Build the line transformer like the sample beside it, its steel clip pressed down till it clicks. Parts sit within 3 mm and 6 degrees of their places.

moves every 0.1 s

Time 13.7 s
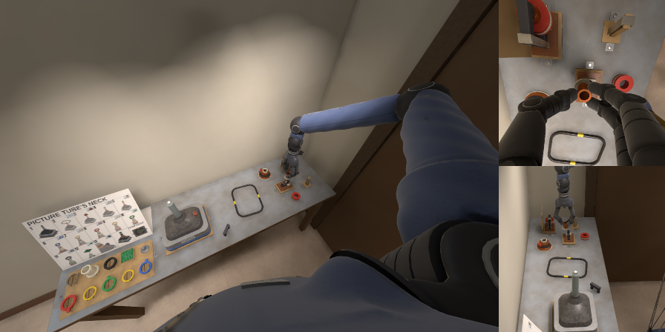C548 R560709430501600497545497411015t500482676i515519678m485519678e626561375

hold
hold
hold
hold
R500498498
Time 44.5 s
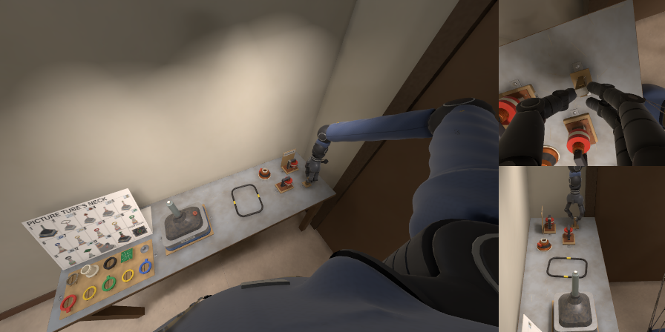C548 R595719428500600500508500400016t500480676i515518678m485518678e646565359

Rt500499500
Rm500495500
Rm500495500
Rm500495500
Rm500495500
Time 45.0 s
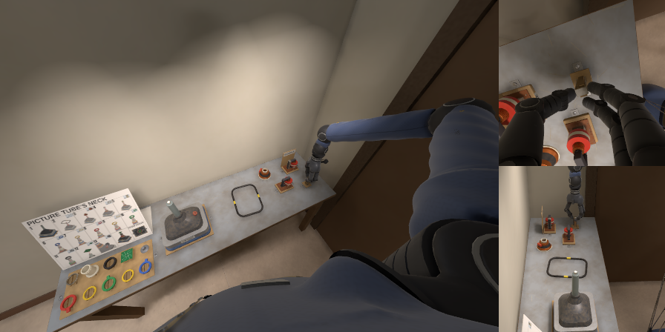C548 R595719428500600500508500400014t500478676i515519678m485511678e646565359

Rm500495500
Rt500502499i500498499m500499499
Rt500505499i500496499m500499499
Rt500507498i500494498m500498498
R499493499
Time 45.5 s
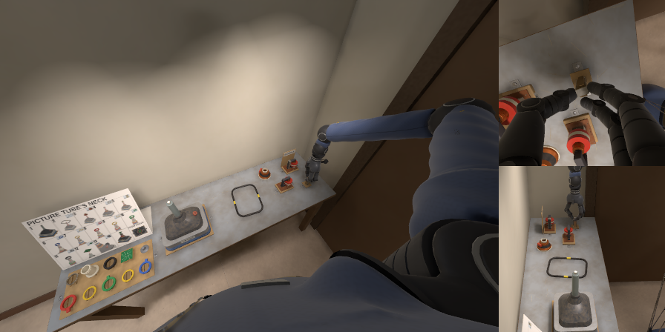C548 R595719428500600500508500400009t500481676i515518678m485508677e646565359

R499484499i500493498m500497499
R500471499
R500457498e510482492
R498449498e510478492
R493447499
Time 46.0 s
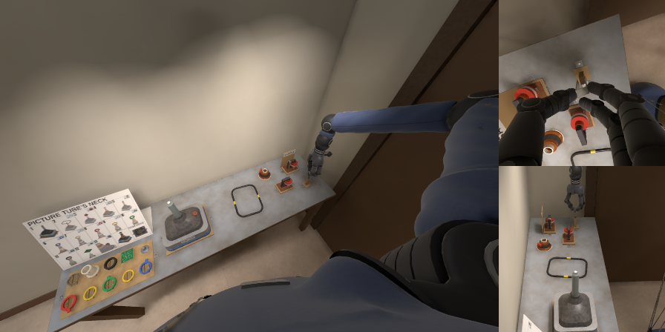C548 R595701428500600501508501400008t500481676i515518678m485505676e651558355

R482457497499501500500
R465470495498502500500
R453486492498502499500
R446494491498502499500e472499527
R447498490498502499500
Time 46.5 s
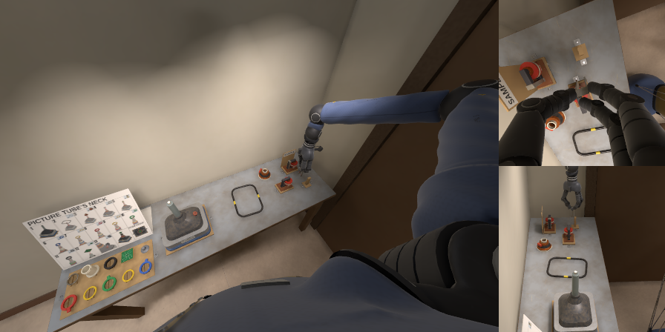C548 R574690425501600498505498400008t500481676i515518678m485505676e646554360

R447498490498501499500
R450499490498501499500
R453499491499502500500
R463502493499502500500
R478506496
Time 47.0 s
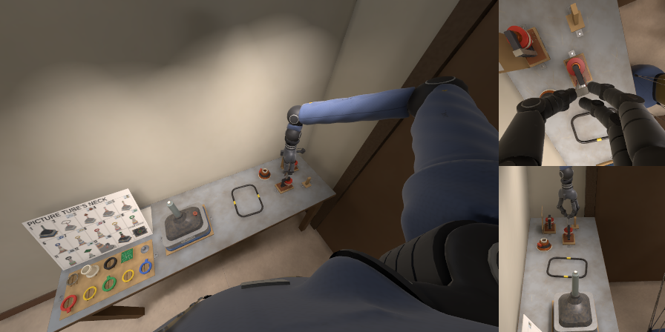C548 R552691421502600496502496400008t500481676i515518678m485505676e632556372

R490508497
hold
hold
hold
hold
R499499499
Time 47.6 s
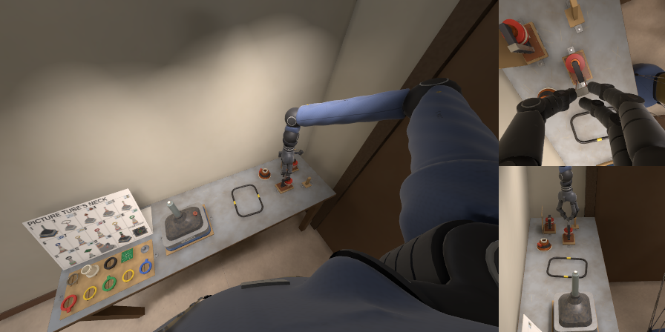C548 R550693420502600496502496400008t500481676i515518678m485505676e630557373

R498501498e497499502
R498502498501499500500
R499502498
R500503498
R500503499
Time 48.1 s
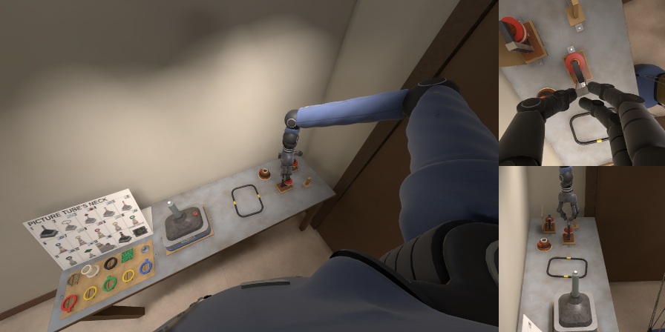C548 R550695420502600496503496400008t500481676i515518678m485505676e629558373

R499503499
R499503499
R499503499
R499504499
R499504499
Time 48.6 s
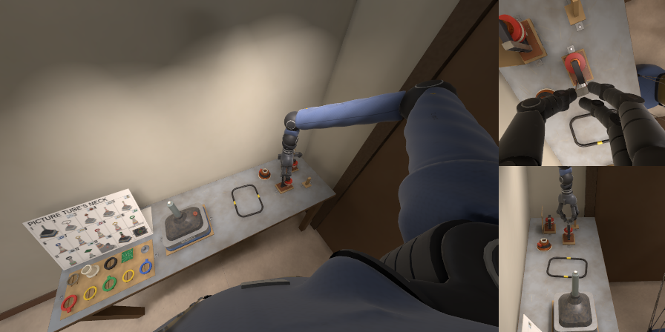C548 R550698420502600496503496400008t500481676i515518678m485505676e628559373

R500503499
R500502498
hold
hold
R499498499
hold
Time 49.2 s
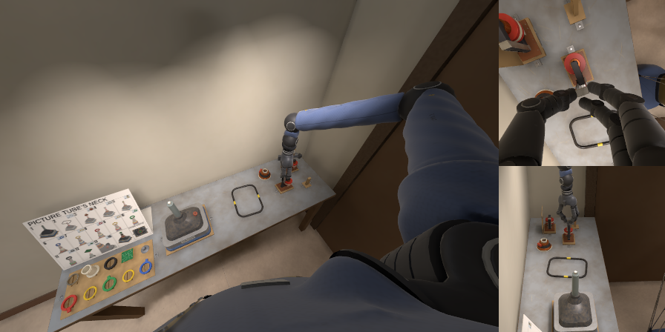C548 R550699420502600496503496400008t500481676i515518678m485505676e628560373

R499501499
R499507499
R499513498
R499519498i500492497
R499522498
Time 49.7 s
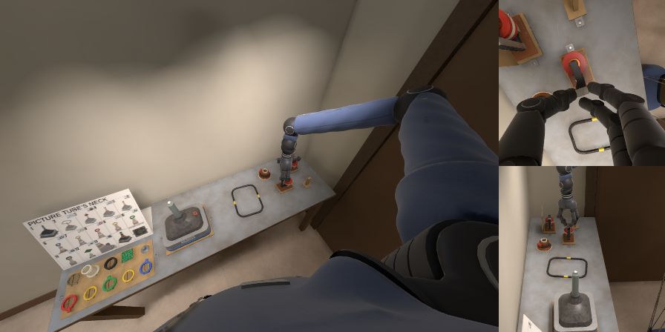C548 R550707420502600496503496400008t500481676i515518678m485505676e627563374

R500522499
R499518499
R500513498
R499507499t500502499i500496499
Rt500499500i500499500
